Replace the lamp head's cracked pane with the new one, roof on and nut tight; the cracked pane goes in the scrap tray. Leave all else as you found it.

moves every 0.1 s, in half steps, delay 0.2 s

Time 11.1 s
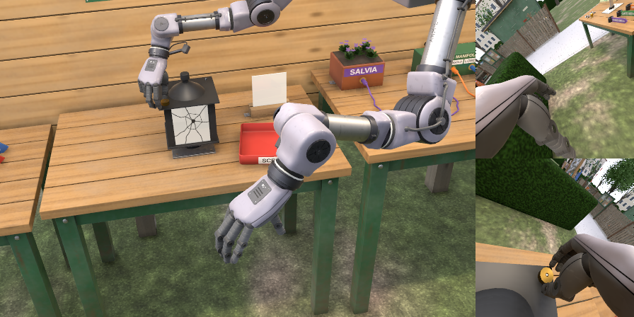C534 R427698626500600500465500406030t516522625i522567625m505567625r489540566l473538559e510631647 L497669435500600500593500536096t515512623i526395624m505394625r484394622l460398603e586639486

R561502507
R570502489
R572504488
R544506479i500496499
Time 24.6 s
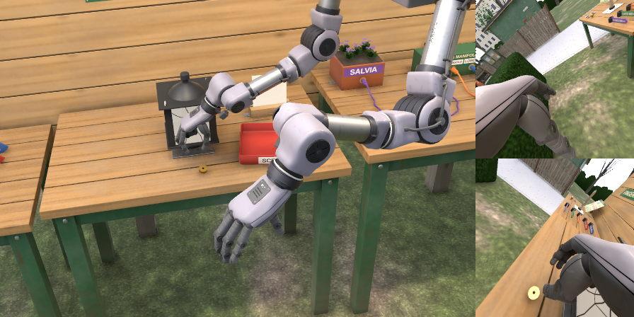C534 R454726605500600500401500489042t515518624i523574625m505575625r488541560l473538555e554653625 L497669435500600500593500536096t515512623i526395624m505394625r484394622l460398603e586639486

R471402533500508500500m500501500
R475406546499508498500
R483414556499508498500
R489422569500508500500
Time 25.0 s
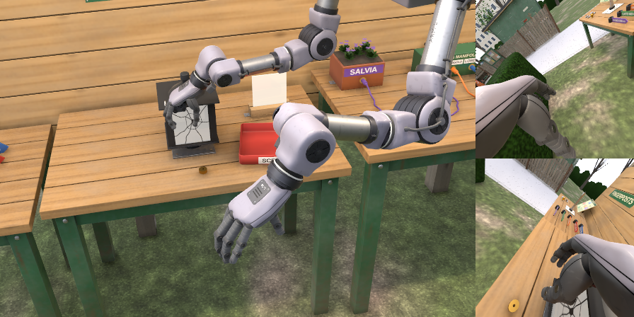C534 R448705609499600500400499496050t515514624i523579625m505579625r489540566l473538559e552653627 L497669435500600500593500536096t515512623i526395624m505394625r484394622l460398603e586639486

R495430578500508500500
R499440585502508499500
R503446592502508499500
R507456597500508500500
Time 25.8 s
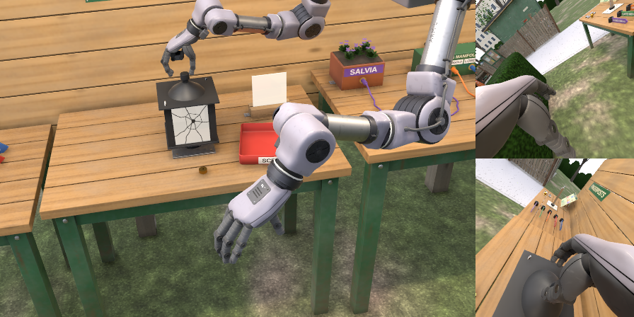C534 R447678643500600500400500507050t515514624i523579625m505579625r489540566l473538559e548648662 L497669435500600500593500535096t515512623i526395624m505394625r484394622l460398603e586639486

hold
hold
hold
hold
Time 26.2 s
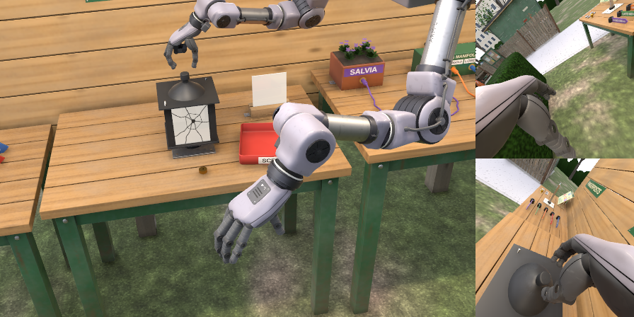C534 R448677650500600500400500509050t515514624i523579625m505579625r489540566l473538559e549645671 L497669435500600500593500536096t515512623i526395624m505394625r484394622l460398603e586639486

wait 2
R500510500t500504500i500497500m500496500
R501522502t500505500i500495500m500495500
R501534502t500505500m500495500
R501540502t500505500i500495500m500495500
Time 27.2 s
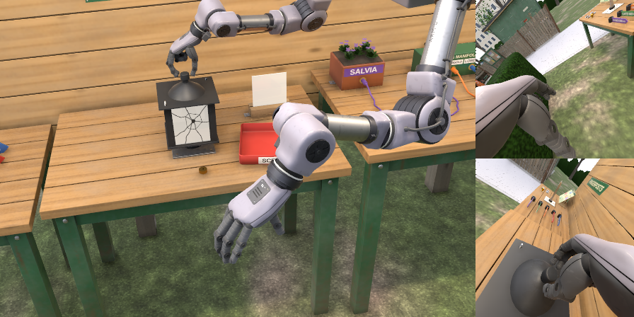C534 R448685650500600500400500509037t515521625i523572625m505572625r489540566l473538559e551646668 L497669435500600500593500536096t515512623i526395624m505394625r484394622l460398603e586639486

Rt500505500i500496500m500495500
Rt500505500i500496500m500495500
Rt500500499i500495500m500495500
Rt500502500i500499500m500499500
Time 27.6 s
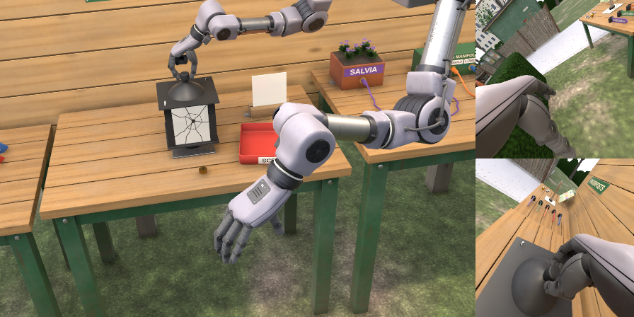C534 R448687650500600500400500509026t515525625i522568625m505566625r489540566l473538559e551647668 L497669435500600500593500536096t515512623i526395624m505394625r484394622l460398603e586639486

Rt501515496i500494498m500494497r500500499l500500499
Rt503529491i499489496m500488494r500500497l500500497
Rt504536485i499483494m500484492
Rr500500497
Ri499482494m500483492r500500497l500500498
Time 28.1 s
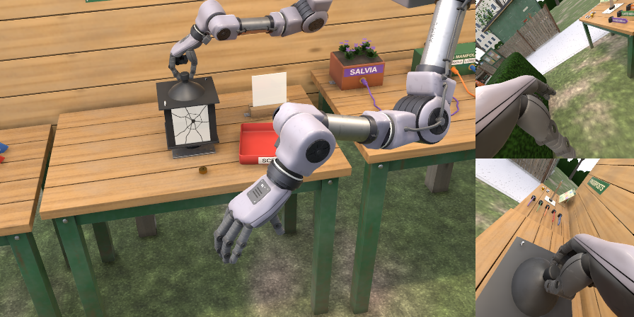C534 R448687650500600500400500509022t514528624i522566625m505563625r489540565l473538558e551647668 L497669435500600500593500536096t515512623i526395624m505394625r484394622l460398603e586639486

Rt505534486l500500498
R498490501r500500497l500500498
R498472501r500501497l500501498
R496454508
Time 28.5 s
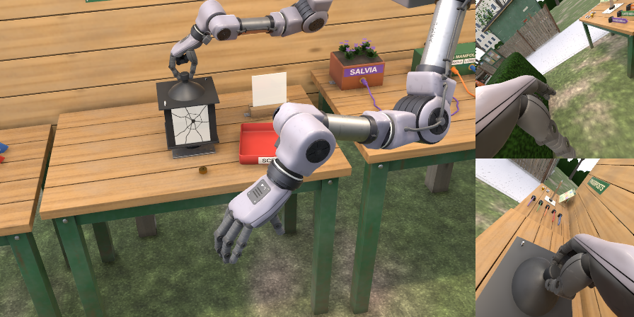C534 R448687650500600500400500509021t514529624i522566625m505563625r489541561l473538556e551647668 L497669435500600500593500536096t515512623i526395624m505394625r484394622l460398603e586639486

R492448520500502500500r500501497l500501498
R488450546500504500500
R483462575500506500500
R482476597500508500500r500501499l500501499
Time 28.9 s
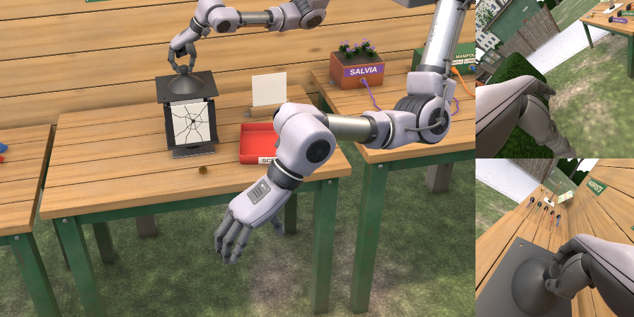C534 R448680651500600500400500509021t514529624i522566625m505563625r488542558l473539553e550644672 L497669435500600500593500536096t515512623i526395624m505394625r484394622l460398603e586639486

R483488607500508500500
R488498608500508500500
R491506606500508500500
R495518605501508502500
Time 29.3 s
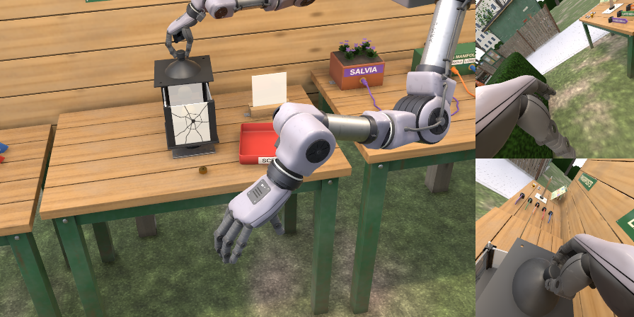C534 R445675667500600500401500514021t514529624i522566625m505563625r488542556l472539552e547631691 L497669435500600500593500535096t515512623i526395624m505394625r484394622l460398603e586639486

R502528601501508502500
R511542595500508500500
R517556589500508500500
R525570574503508501500
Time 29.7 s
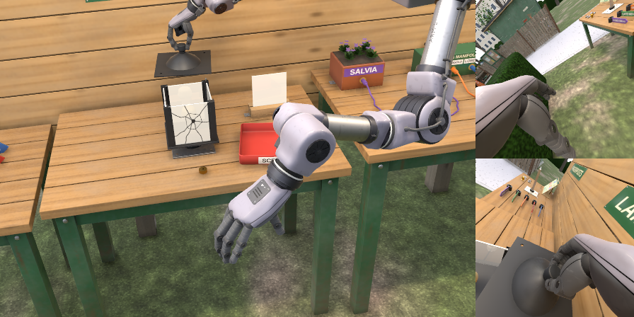C534 R443679692500600499402500520021t514529624i522566625m505563625r488543556l472540551e548617703 L497669435500600500593500536096t515512623i526395624m505394625r484394622l460398603e586639486

R534582556503508501500
R539590540500508500500
R540592525500506500500
R542596511500506500500
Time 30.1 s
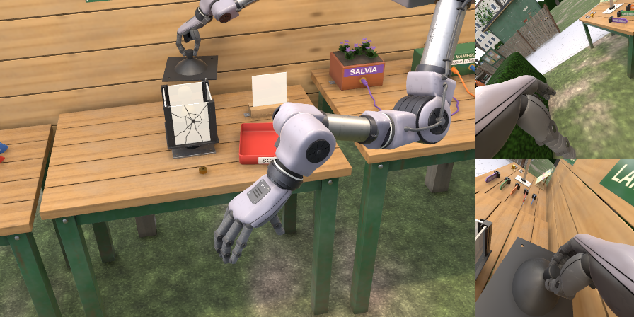C534 R448691707500600500403500525021t514529624i522566625m505563625r488543556l472540551e551620702 L497669435500600500593500536096t515512623i526395624m505394625r484394622l460398603e586639486

R540596501502506499500
R534594495503508501500
R527594491501508502500
R522586490
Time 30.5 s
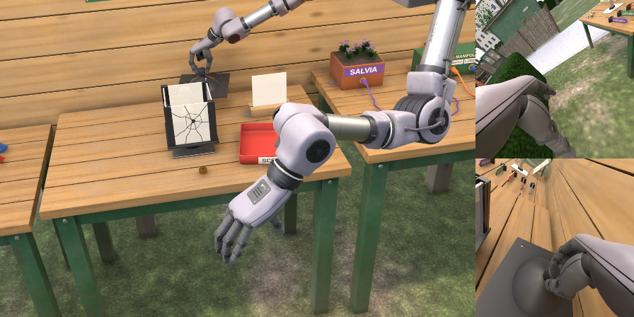C534 R458715712501600499405501530021t514529624i522566625m505563625r488543556l472540551e554632693 L497669435500600500593500536096t515512623i526395624m505394625r484394622l460398603e586639486

R511562494500502500500
R502544499502502499500
R496530501
R498520501
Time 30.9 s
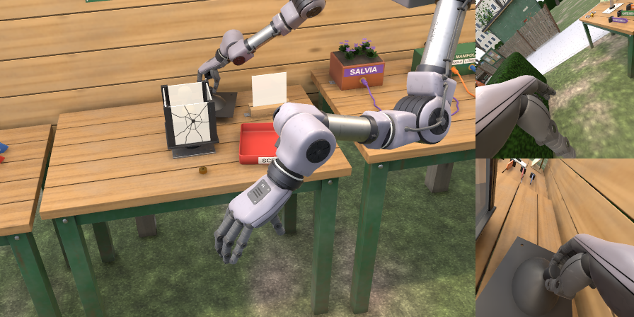C534 R463733710500600499406500534021t514529624i522566625m505563625r488543556l472540551e550640680 L498669435500600500593500536096t515512623i526395624m505394625r484394622l460398603e586639486

R498512501
R501506502
R498500501
hold
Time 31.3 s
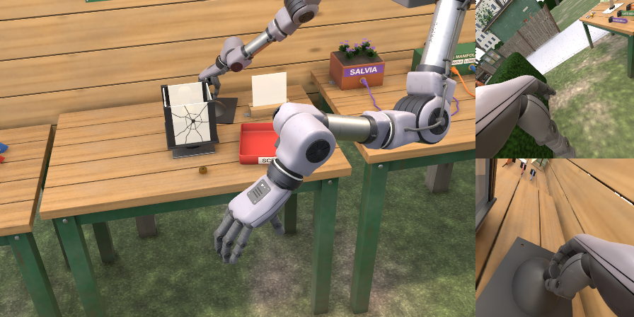C534 R463739710500600500406500534021t514529624i522566625m505563625r488543556l472540551e544642674 L497669435500600500593500536096t515512623i526395624m505394625r484394622l460398603e586639486

hold
R500502500t503518495i499491498m500491497
Rt500499500i500499500m500499500
R500500500i500501500m500501500
R503498501
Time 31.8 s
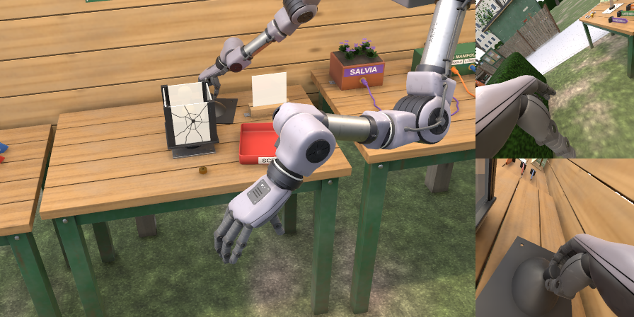C534 R462739710500600500406500534021t515528624i522566625m505563625r488543556l472540551e544642674 L497669435500600500593500536096t515512623i526395624m505394625r484394622l460398603e586639486

R503484501t500501500i500501500m500501500
R500466500t500500499i500501500m500501500
R496450495500492500500t500495500i500505500m500505500
R492440488498482501500r500498505l500499504
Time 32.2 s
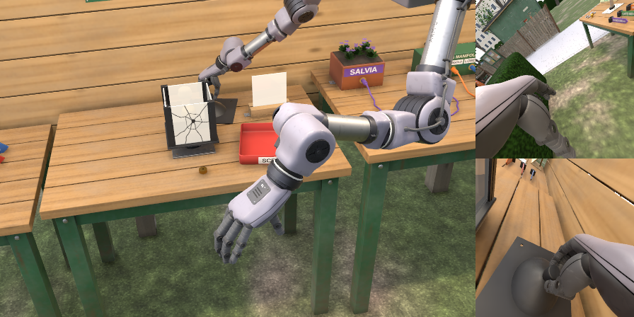C534 R462737710500600500406500534025t514526624i522568625m505565626r488543556l472540551e545642675 L497669435500600500593500536096t515512623i526395624m505394625r484394622l460398603e586639486

R485432473498468501500t500497500i500503500r500499505
R480422458500456500500i500499500r500499505l500499505
R478418446500448500500r500499506l500499504
R478422442498446501500l500499504
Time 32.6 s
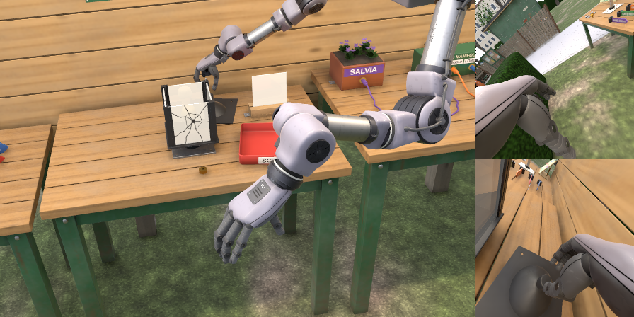C534 R461725707500600500402500522034t514522624i523572625m505570626r488541559l473539554e554637686 L497669435500600500593500536096t515512623i526395624m505394625r484394622l460398603e586639486

R481428437497446499500r500499504
R481432432499446498500
R481438430500446500500
R483446430498446501500
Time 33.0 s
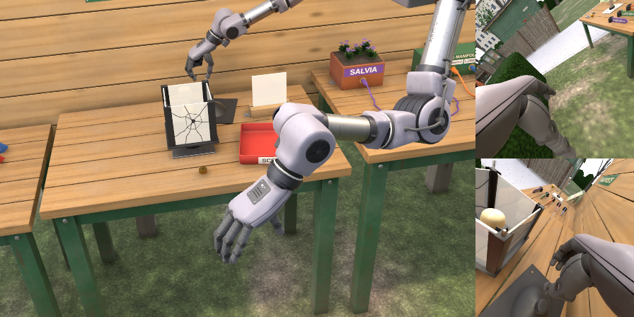C534 R456709695500600500401500484033t515523624i523571625m505570626r489540565l473538559e555627697 L497669435500600500593500536096t515512623i526395624m505394625r484394622l460398603e586639486

R486452427497446499500
R485456425497448499500
R486464422498448501500
R490472419498448501500
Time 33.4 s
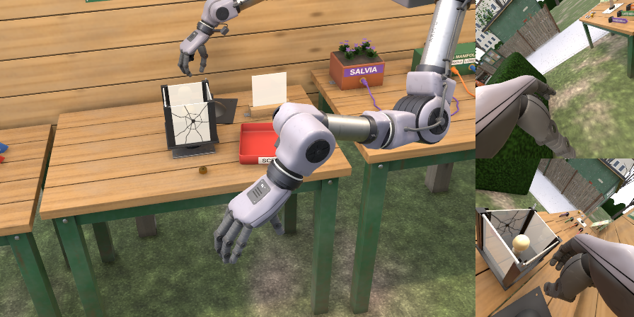C534 R453697680500600501415500447033t515523624i523571625m505570626r489540566l473538559e549622700 L497669435500600500593500536096t515512623i526395624m505394625r484394622l460398603e586639486

R492480418499448498500
R493486418499446498500
R495494422500448500500
R498500420500448500500
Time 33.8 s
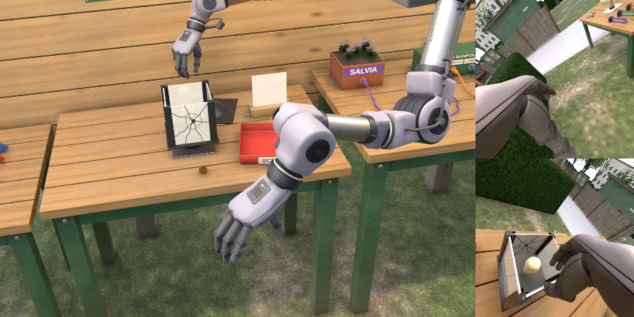C534 R451691663500600500442500419033t515523624i523571625m505570626r489540566l473538559e542626694 L497669435500600500593500536096t515512623i526395624m505394625r484394622l460398603e586639486

R501506422499448498500
R500512424499448498500
R501518428500448500500
R505522433500450500500
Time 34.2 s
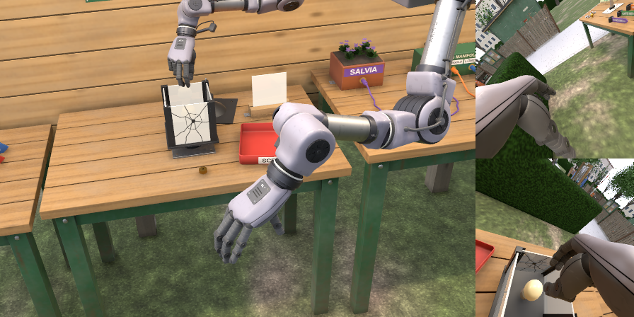C534 R451690648500600500472500404033t515523624i523571625m505570626r489540566l473538559e533634679 L497669435500600500593500536096t515512623i526395624m505394625r484394622l460398603e586639486

R506522449500460500500
R504518469500474500500
R502510487500488500500
hold
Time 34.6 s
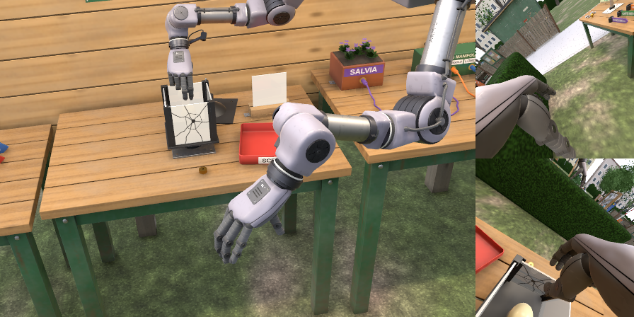C534 R451695632500600500512500401033t515523624i523571625m505570626r489540566l473538559e525638661 L497669435500600500593500536096t515512623i526395624m505394625r484394622l460398603e586639486

hold
hold
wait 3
R499514503t500503501i500496500m500496500
R497528503501500502500t500504501i499495500m500494500
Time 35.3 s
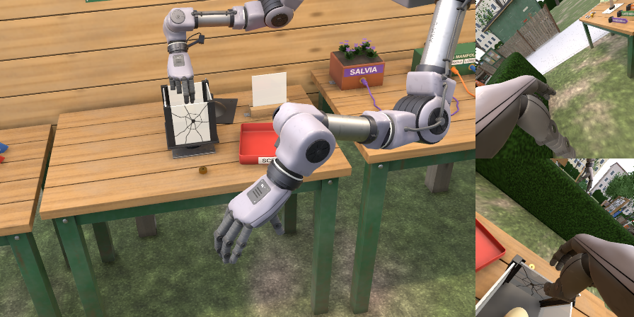C534 R452696631500600500517500401033t515523624i523571625m505570626r489540566l473538559e524638659 L497669435500600500593500536096t515512623i526395624m505394625r484394622l460398603e586639486

R498538501t500505500i499495500
R500544500t500506500i499494500m500494500
R500542500t500506500i499494500m500494500
R500532500i499494500m500494500
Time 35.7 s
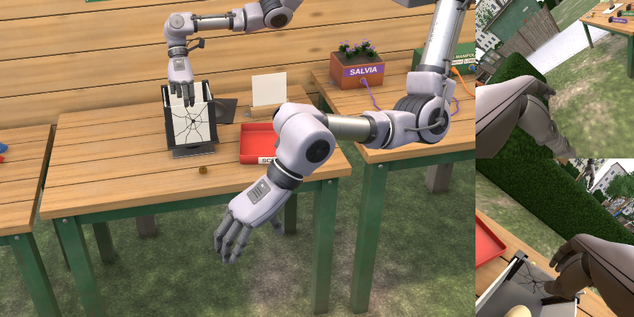C534 R451701631499600500517500401024t515526625i522566626m505565626r489540566l473538559e523638657 L497669435500600500593500536096t515512623i526395624m505394625r484394622l460398603e586639486

R500514500t500506500i499494500m500494500
Rt500506500i499494500m500494500
Rt500506500i499494500m500494500
R500500500t500506499i499493499m500494499
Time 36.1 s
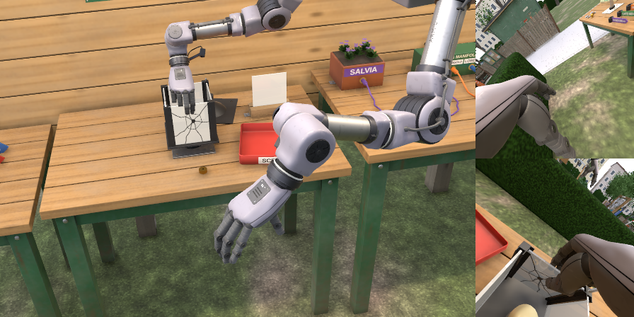C534 R451708631499600500517500401011t515532625i521559626m505558626r489540566l473538559e521638654 L497669435500600500593500536096t515512623i526395624m505394625r484394622l460398603e586639486

Rt500506499m500499499
Rt501506498m500496498
Rt502515495i499492497m500492496r500500498l500500498
Rt503523490i499488494m500487493r500500497
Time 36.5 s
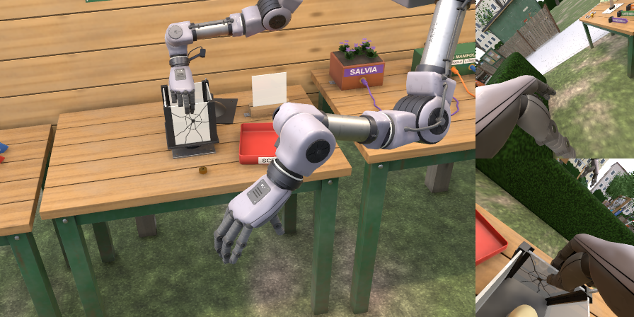C534 R451708631499600500517500401001t515538625i521554626m505554626r489540566l473538559e521638654 L497669435500600500593500536096t515512623i526395624m505394625r484394622l460398603e586639486

Rt503525489i499486494m500486493l500500497
Rt504525489i499486494r500500497
Rr500500497l500500498
Rl500500498
Rr500500497l500500498
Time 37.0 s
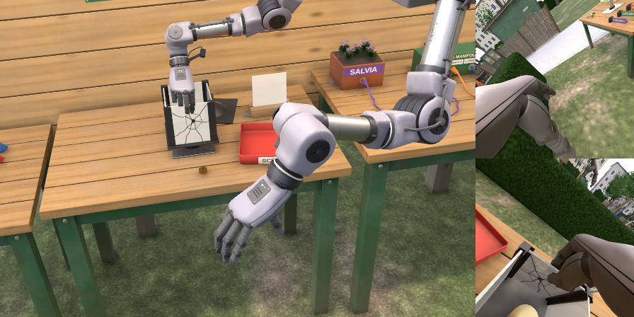C534 R451708631499600500517500401000t514540624i521553625m505553626r489540563l473538556e521638654 L497669435500600500593500536096t515512623i526395624m505394625r484394622l460398603e586639486

R497498503
Rr500501497l500501498
hold
R499500503
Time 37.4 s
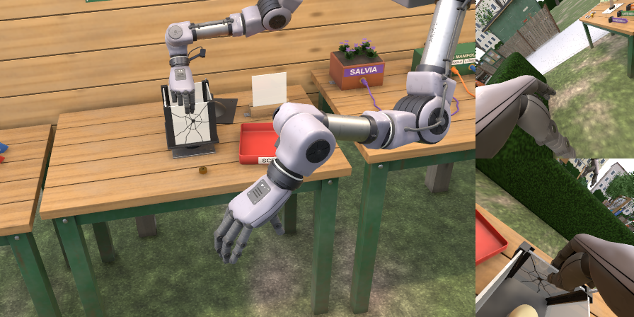C534 R451708631499600500517500401000t514540624i521553626m505553626r489540559l473538554e521638654 L497669435500600500593500536096t515512623i526395624m505394625r484394622l460398603e586639486

Rr500501499l500501498
R499488503
R499470503
R499446503r500501499l500501499
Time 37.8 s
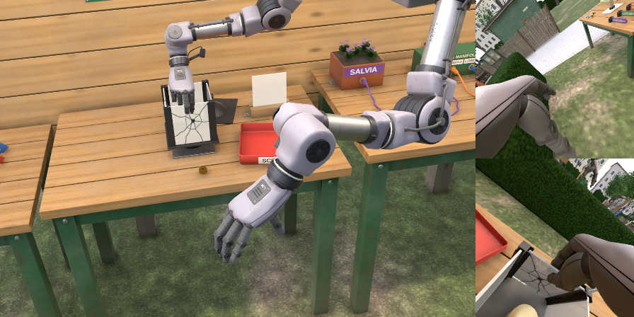C534 R451708631499600500517500401000t514540624i521553626m505553626r488541557l472539552e521638654 L497669435500600500593500536096t515512623i526395624m505394625r484394622l460398603e586639486

R499424503
R499410503
R499408503
R499406503
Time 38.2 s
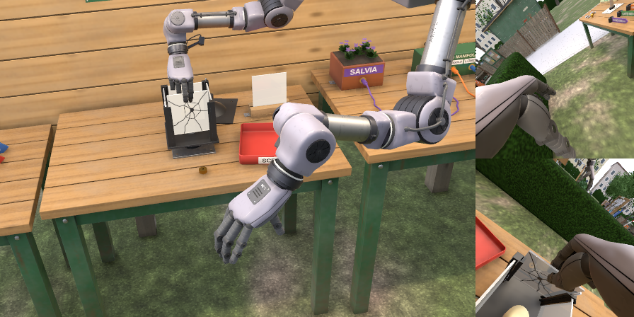C534 R451695631499600500517500401000t514540624i521553626m505553626r488542556l472540551e523638658 L497669435500600500593500536096t515512623i526395624m505394625r484394622l460398603e586639486

R500406500
R502414499
R504432499
R519446500502502499500
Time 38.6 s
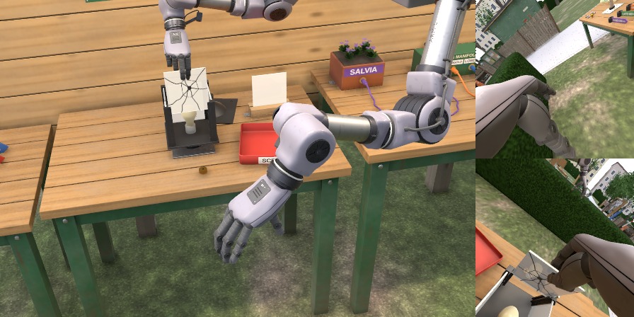C534 R451678631498600500517500401000t514539624i521553625m505553626r488543556l472540551e523635666 L497669435500600500593500536096t515512623i526395624m505394625r484394622l460398603e586639486

R544458498506504500500
R573470499511506501500
R594478502511508501500
R606488507513508500500
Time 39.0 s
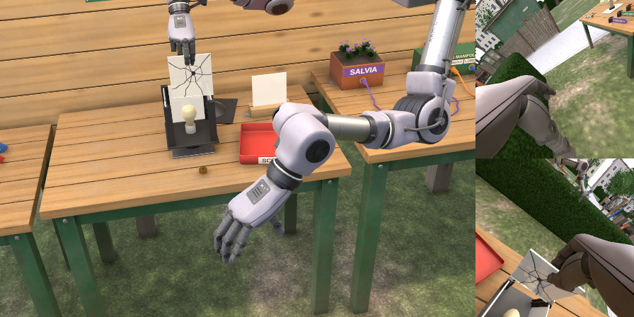C534 R457664631498600504515504401000t515539624i521553626m505552626r488543556l472540551e525633673 L497669435500600500593500536096t515512623i526395624m505394625r484394622l460398603e586639486

R608504512513508500500
R606520515511508501500
R600534521510506499500
R591548524510506499500
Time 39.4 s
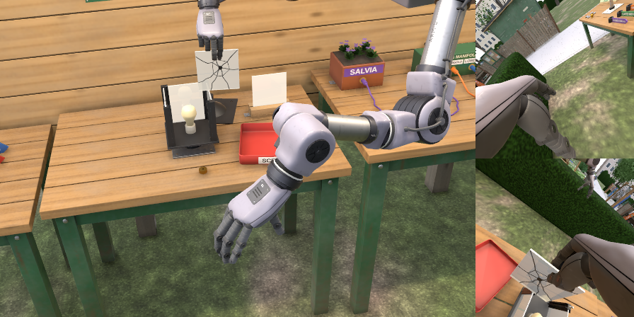C534 R480663633497599514509514401000t515539624i521553626m505552626r488543556l472540551e540629691 L497669435500600500593500535096t515512623i526395624m505394625r484394622l460398603e586639486

R581560528510508499500
R573572530510508499500
R566580533511506501500
R558586533511506501500
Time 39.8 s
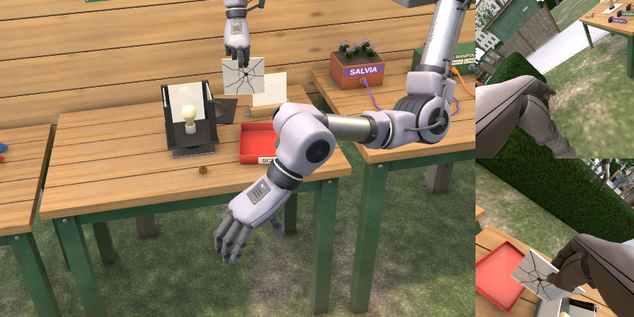C534 R497672638499598520504520402000t515539624i521553626m505552626r488543556l472540551e555619704 L497669435500600500593500536096t515512623i526395624m505394625r484394622l460398603e586639486

R545590533510506499500
R537592534510506499500
R532594533511506501500
R524582528509504501500
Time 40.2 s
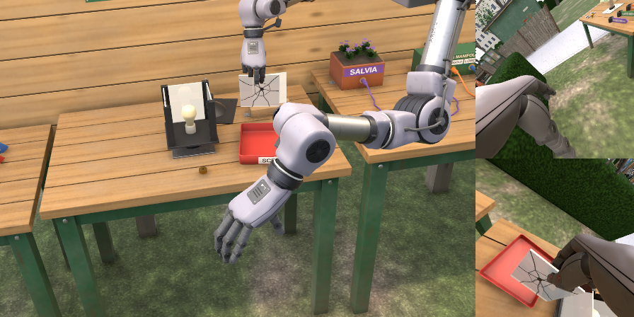C534 R510693646500596528499528404000t515539624i521553626m505552626r488543556l472540551e572626700 L497669435500600500593500536096t515512623i526395624m505394625r484394622l460398603e586639486

R515562518506502500500
R505536509
R501514504
R498502501
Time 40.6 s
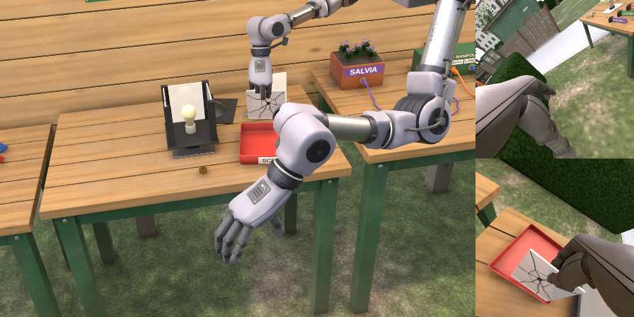C534 R514708651501594533497533406000t515539624i521553626m505552626r488543556l472540551e583634690 L497669435500600500593500536096t515512623i526395624m505394625r484394622l460398603e586639486

hold
hold
R502502499500498500500
R501506497497496499500
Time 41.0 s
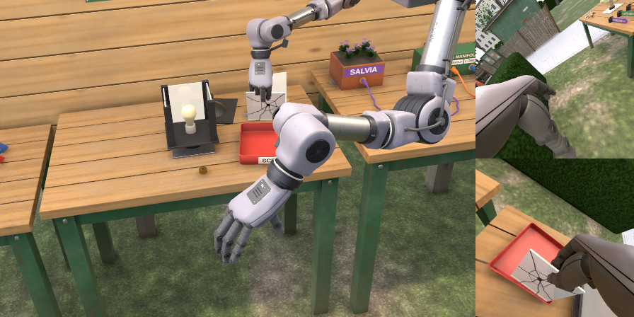C534 R514710652501594534497534406000t515539624i521553626m505552626r488543556l472540551e583636688 L497669435500600500593500536096t515512623i526395624m505394625r484394622l460398603e586639486

R501518496496494499500
R501530496496492499500
R503538501
R501540508
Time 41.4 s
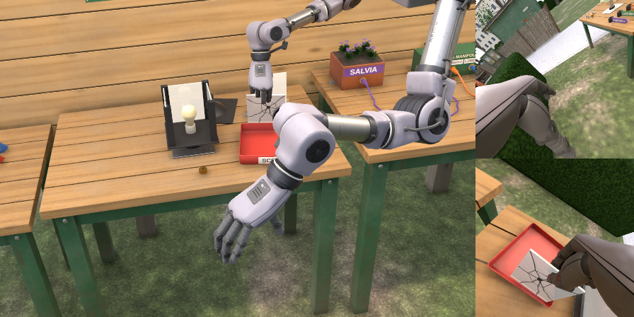C534 R515712652501595532499532405000t515539624i521553626m505552626r488543556l472540551e583636687 L497669435500600500593500536096t515512623i526395624m505394625r484394622l460398603e586639486

R499532511
R501524508
R500518506
R499514504
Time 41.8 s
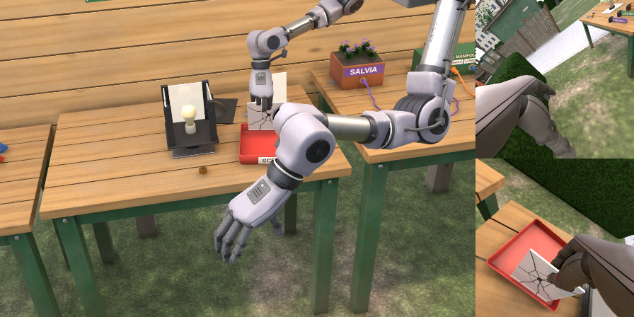C534 R515720653500595531502531405000t515539624i521553626m505552626r488543556l472540551e583639683 L497669435500600500593500536096t515512623i526395624m505394625r484394622l460398603e586639486

R501506502
hold
hold
hold
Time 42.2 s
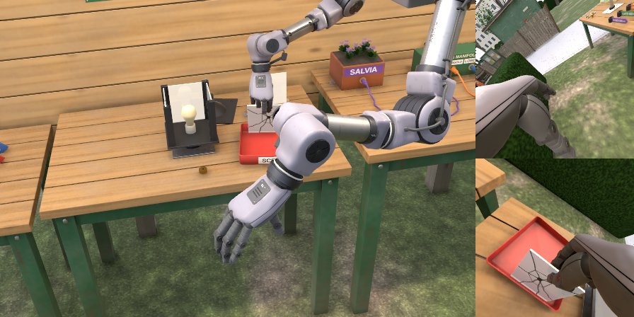C534 R515723653500595531501531405000t515539624i521553626m505552626r488543556l472540551e583640682 L497669435500600500593500536096t515512623i526395624m505394625r484394622l460398603e586639486

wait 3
R502500499
hold
R500500500
hold
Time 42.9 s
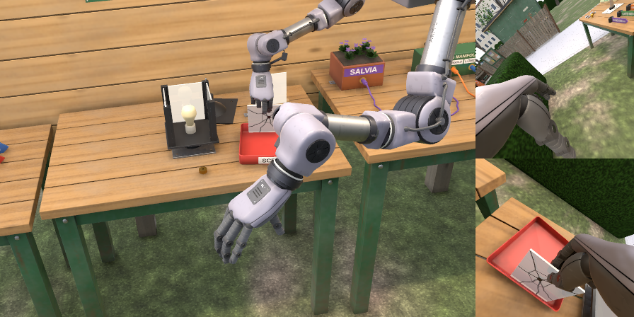C534 R515723653500595531501531405000t515539624i521553626m505552626r488543556l472540551e583640682 L497669435500600500593500536096t515512623i526395624m505394625r484394622l460398603e586639486

hold
R500502500t502513495i499492497m500494497
R501502496t501500500i500499500m500499500
R501506489500502500500t500499500i500501500m500501500
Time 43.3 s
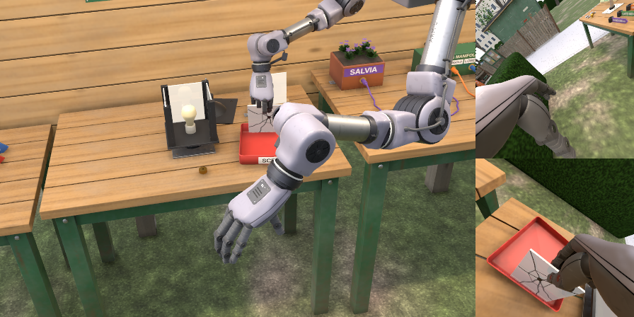C534 R515723653500595531501531405000t515539624i521553626m505552626r488543556l472540551e583640682 L497669435500600500593500536096t515512623i526395624m505394625r484394622l460398603e586639486

R499512484502502499500
R499516479502502499500t500500499i500501500m500501500
R498518475503502501500t500499500i500501500m500501500
R498524475503504501500t500495500i501505500m500505500
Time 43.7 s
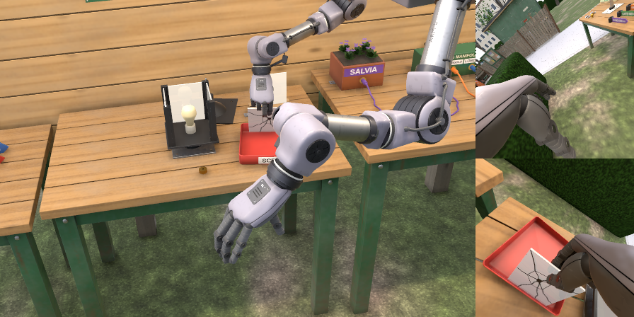C534 R515725651501595532501532405002t515537625i521555626m505554626r488543556l472540551e584642679 L497669435500600500593500536096t515512623i526395624m505394625r484394622l460398603e586639486

R499528473503504501500t500491500i501509499m500511499r500498505l500499504
R499534471503504501500t500489500i501511499m500512499r500499505l501497505
R498538469503504501500t500489500i501511500m500511500r500499505l501498506
R499540471t500489500i501512500m500510500r500499506l500499505
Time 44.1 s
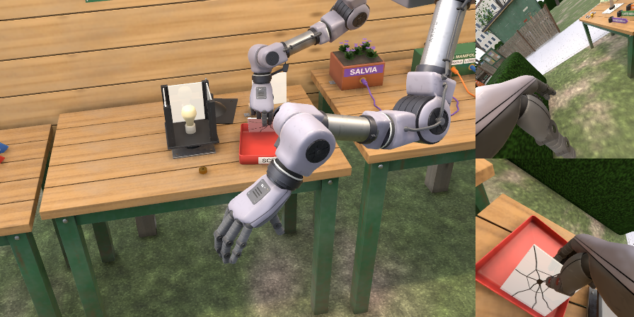C534 R515730645501594533498533406015t515531624i522561625m505561625r488541558l472540552e584647670 L497669435500600500593500536096t515512623i526395624m505394625r484394622l460398603e586639486

R500542475t500489500i501514500m500510500
R500538481t500490500i501515499m500510500l500500502
R499536485t500494500i501512499l500500501
R499532490r500500501
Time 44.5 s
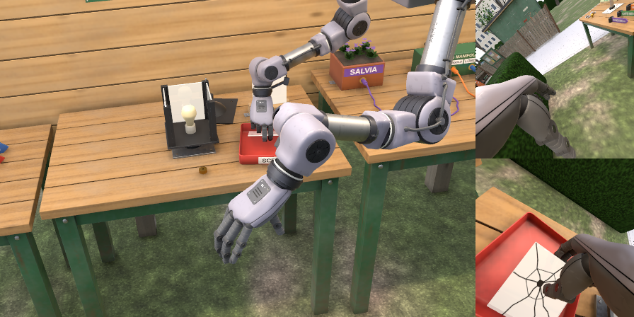C534 R515738640501594534496534406039t515520624i523574625m505573625r489540564l473538558e583651659 L497669435500600500593500536096t515512623i526395624m505394625r484394622l460398603e586639486

R499528492i500499500
R499522490i499495501
R499514485i499494501
R499506484
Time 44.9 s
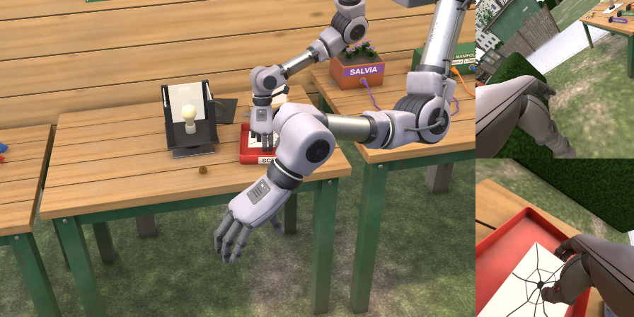C534 R515746638501594534496534406053t515514624i524585625m505580626r489540566l473538559e581652654 L497669435500600500593500536096t515512623i526395624m505394625r484394622l460398603e586639486

R501502483
R501500483i500499500
R499500484
R499500490
